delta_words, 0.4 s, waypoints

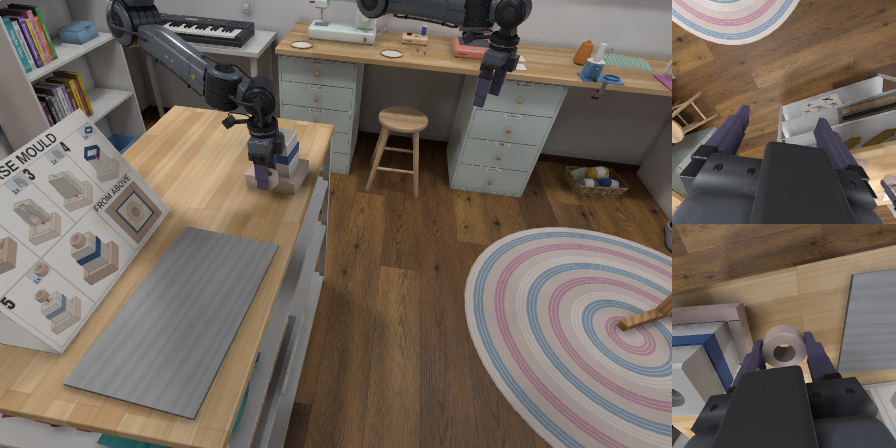R -142 584 838, 1 100 -1, -15 -1 -99, 55. L 427 435 1046, 0 100 0, -63 0 -78, 94. Base. Camera 1526, 3 66 75, 100 -5 0

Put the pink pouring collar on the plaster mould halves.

R up 70 away 80 cw 1 close 10 L right 0 B500500500
